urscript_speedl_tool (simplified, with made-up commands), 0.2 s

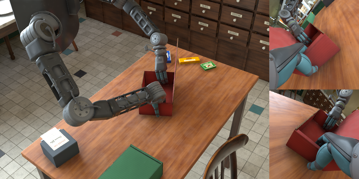R 66 1094 1127, 10 99 -5, 13 4 99, 52, tips 15 13 124, 21 80 126, 4 80 125, -13 81 121. L 101 1089 1349, 21 97 -14, 15 11 98, 9, tips 15 -38 122, 21 -62 124, 4 -62 125, -12 -62 121. Base. Camera 1914, -3 65 76, 100 5 0

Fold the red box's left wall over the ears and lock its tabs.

right: speedl(in_tool([0.000, 0.000, 0.000, 0.00, 0.00, 0.00]), a=5)
right: rq_move(96)
right: set_thumb([0.000, 0.000, 0.000])
right: set_index([0.000, 0.000, 0.000])
right: set_middle([0.000, 0.000, 0.000])
right: set_ring([0.000, 0.000, 0.000])
left: speedl(in_tool([-0.007, 0.002, -0.004, -0.13, -0.84, 0.06]), a=5)
left: rq_move(255)
left: set_thumb([0.000, 0.000, 0.000])
left: set_index([0.000, 0.000, 0.000])
left: set_middle([0.000, 0.000, 0.000])
left: set_ring([0.000, 0.000, 0.000])
set_base([0.000, 0.000, 0.00])
